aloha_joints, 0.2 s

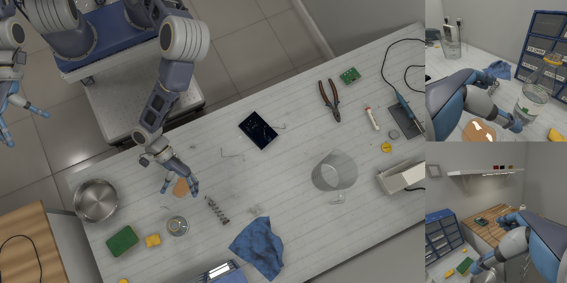R joints 13 -19 -11 146 3 -15 56, 569 -270 1200, 78 25 -58, 38 -92 11, 81, tips 13 -10 103, 18 89 104, 3 90 105, -11 90 102. L joints 6 62 36 108 38 -67 30, 811 -22 894, 72 -41 -56, -50 -87 0, 81, tips 13 10 103, 18 -89 104, 3 -89 105, -11 -90 102. Torso joints 561. Camera 963 17 1960, -23 12 -97, 43 91 1
[0.102, 1.082, 0.632, 1.880, 0.656, -1.167, 0.515, 1.00, 0.013, 0.010, 0.103, 0.018, -0.089, 0.104, 0.003, -0.089, 0.105, -0.011, -0.090, 0.102, 0.230, -0.328, -0.187, 2.556, 0.047, -0.263, 0.971, 1.00, 0.013, -0.010, 0.103, 0.018, 0.089, 0.104, 0.003, 0.090, 0.105, -0.011, 0.090, 0.102, 0.561]

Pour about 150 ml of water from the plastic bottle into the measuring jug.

[0.102, 1.080, 0.632, 1.881, 0.657, -1.166, 0.515, 1.00, 0.013, 0.010, 0.103, 0.018, -0.089, 0.104, 0.003, -0.089, 0.105, -0.011, -0.090, 0.102, 0.230, -0.328, -0.187, 2.556, 0.047, -0.263, 0.971, 1.00, 0.013, -0.010, 0.103, 0.018, 0.089, 0.104, 0.003, 0.090, 0.105, -0.011, 0.090, 0.102, 0.561]
